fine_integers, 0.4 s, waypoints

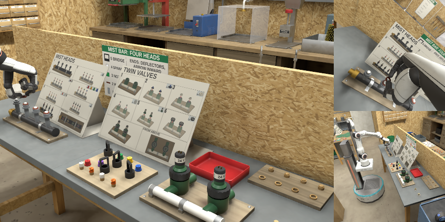R 500 300 127, 5 1 -100, 98 17 5, 4, tips 24 48 154, 25 83 156, 9 62 97, -14 58 86, -30 57 78. Base. Camera 83 -1148 581, 59 73 -35, 77 -63 0
50045,30024,12687,20029,23763,658,365,2410,4772,15387,2542,8349,15630,920,6183,9691,-1368,5789,8647,-3034,5683,7837,0,0,0

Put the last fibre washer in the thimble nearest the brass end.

50071,29874,12723,20041,23776,673,120,2418,4923,15323,2531,8150,15522,908,6183,9741,-1380,5785,8626,-2931,5657,7839,-1092,6446,0
